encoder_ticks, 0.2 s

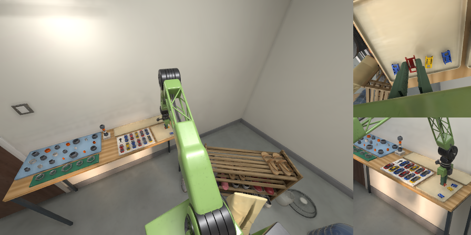R joints 12 60 92 -1 28 80, 922 -177 54, 1 -1 -100, 100 -2 1, 19. Torso joints 816. Base. Camera 17 155 931, 71 -36 -61, -45 -89 0
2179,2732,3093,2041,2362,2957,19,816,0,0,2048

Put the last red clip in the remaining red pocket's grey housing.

2138,2733,3081,2045,2376,2781,15,816,0,0,2048
